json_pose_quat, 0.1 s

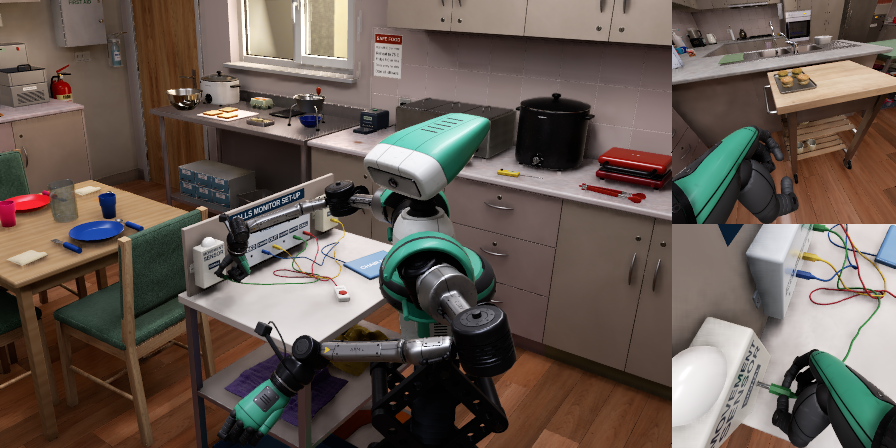R 616 -415 64, 63 11 -77, -53 -66 -53, 2, tips 18 34 106, 20 58 107, 7 45 63, -10 43 56, -22 42 51. L 418 436 165, 44 -26 -86, -50 -86 0, 13, tips 17 -27 107, 17 -67 108, 7 -44 74, -10 -41 66, -21 -39 60. Base. Camera 192 1443 998, 3 -93 -37, -100 -3 1
{"right": {"position": [0.616, -0.415, 0.064], "rotation": [0.183, -0.867, 0.367, -0.284], "gripper": 0.002, "thumb": [0.018, 0.034, 0.106], "index": [0.020, 0.058, 0.107], "middle": [0.007, 0.045, 0.063], "ring": [-0.010, 0.043, 0.056], "little": [-0.022, 0.042, 0.051]}, "left": {"position": [0.418, 0.436, 0.165], "rotation": [0.069, 0.931, -0.251, 0.256], "gripper": 0.013, "thumb": [0.017, -0.027, 0.107], "index": [0.017, -0.067, 0.108], "middle": [0.007, -0.044, 0.074], "ring": [-0.010, -0.041, 0.066], "little": [-0.021, -0.039, 0.060]}, "base": [0.000, 0.000, 0.000]}

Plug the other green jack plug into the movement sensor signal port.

{"right": {"position": [0.621, -0.417, 0.065], "gripper": 0.000, "thumb": [0.019, 0.042, 0.103], "index": [0.020, 0.050, 0.103], "ring": [-0.010, 0.042, 0.056], "little": [-0.021, 0.041, 0.051]}, "left": {"index": [0.018, -0.066, 0.108], "ring": [-0.010, -0.041, 0.065]}}
